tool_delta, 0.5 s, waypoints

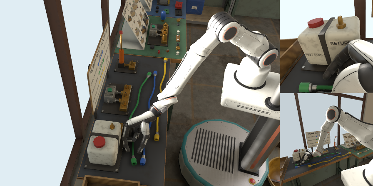R 15 1087 681, -9 67 -74, -99 0 12, 19, tips 22 39 177, 22 94 178, 9 64 102, -14 57 92, -30 56 81. Camera 1115, 3 72 70, 100 -4 0

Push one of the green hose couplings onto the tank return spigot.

R508500493500500500501t500498500i500501500m500499503r500501502l501500505
